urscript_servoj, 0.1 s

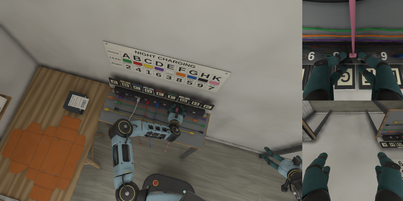R joints 26 76 22 132 -92 109 128, 391 -350 1229, 57 0 -82, 0 100 0, 112, tips 19 -66 131, 19 66 131, -19 66 131, -19 -66 131. L joints 86 31 -122 103 11 -64 23, 590 120 908, 84 2 -54, -2 100 1, 25, tips 18 20 131, 19 -21 131, -19 -20 131, -19 21 131. Torso joints 741. Base. Camera 150 156 2227, 32 9 -94, 27 -96 0
servoj([0.4579, 1.3275, 0.3886, 2.3077, -1.5981, 1.9025, 2.2385]) # right
rq_move(0) # right
set_thumb([0.019, -0.066, 0.131]) # right
set_index([0.019, 0.066, 0.131]) # right
set_middle([-0.019, 0.066, 0.131]) # right
set_ring([-0.019, -0.066, 0.131]) # right
servoj([1.4929, 0.5401, -2.1281, 1.7903, 0.1867, -1.1188, 0.3930]) # left
rq_move(198) # left
set_thumb([0.018, 0.020, 0.131]) # left
set_index([0.019, -0.021, 0.131]) # left
set_middle([-0.019, -0.020, 0.131]) # left
set_ring([-0.019, 0.021, 0.131]) # left
set_torso([0.741])
set_base([0.000, 0.000, 0.0000])

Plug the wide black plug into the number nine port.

servoj([1.5001, 0.5486, -2.1275, 1.8119, 0.1893, -1.1301, 0.3909]) # left
set_middle([-0.019, -0.021, 0.131]) # left
set_base([0.000, 0.000, 0.0001])
